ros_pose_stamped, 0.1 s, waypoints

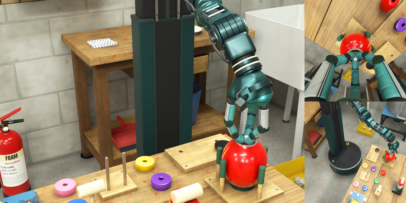R 672 -105 141, 1 0 -100, -97 -26 0, 5, tips 0 -10 152, 9 5 152, -10 6 152. Base. Camera 1359 -576 604, -86 30 -42, 34 94 -2
pose: {position: {x: 0.6720, y: -0.1053, z: 0.1411}, orientation: {x: -0.794, y: 0.608, z: -0.002, w: 0.001}}
gripper: {position: 0.0051}
thumb: {thumb_x: 0.0000, thumb_y: -0.0101, thumb_z: 0.1521}
index: {index_x: 0.0093, index_y: 0.0054, index_z: 0.1521}
middle: {middle_x: -0.0102, middle_y: 0.0059, middle_z: 0.1519}
base: {forward: 0.0000, left: 0.0000, turn_left: 0.000}

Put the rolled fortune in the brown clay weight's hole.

pose: {position: {x: 0.6717, y: -0.1050, z: 0.1405}, orientation: {x: -0.797, y: 0.604, z: -0.001, w: 0.000}}
gripper: {position: 0.0000}
thumb: {thumb_x: 0.0000, thumb_y: -0.0036, thumb_z: 0.1485}
index: {index_x: 0.0013, index_y: 0.0014, index_z: 0.1481}
middle: {middle_x: -0.0022, middle_y: 0.0009, middle_z: 0.1479}
base: {forward: -0.0002, left: 0.0000, turn_left: 0.000}
